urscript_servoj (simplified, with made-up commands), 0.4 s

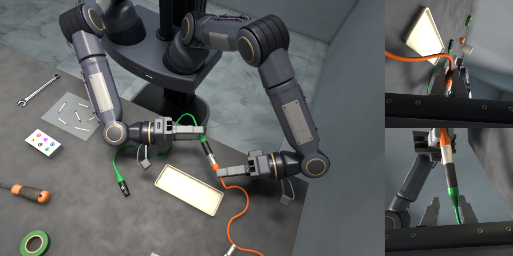R joints -35 87 10 47 72 72 159, 379 386 111, -54 84 3, -15 -6 -99, 34. L joints 44 42 -28 69 65 103 -32, 442 495 95, 52 -79 -33, 39 -13 91, 12. Torso joints 421. Camera 725 519 721, -49 -22 -85, -51 86 8
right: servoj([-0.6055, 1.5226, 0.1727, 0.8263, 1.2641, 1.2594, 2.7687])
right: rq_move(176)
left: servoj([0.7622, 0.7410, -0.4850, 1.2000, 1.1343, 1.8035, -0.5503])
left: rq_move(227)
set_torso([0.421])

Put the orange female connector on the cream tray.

right: servoj([-0.5454, 1.4825, 0.1259, 0.8672, 1.2623, 1.3308, 2.7525])
left: servoj([0.7524, 0.7348, -0.4914, 1.2071, 1.1307, 1.7914, -0.5329])
left: rq_move(255)
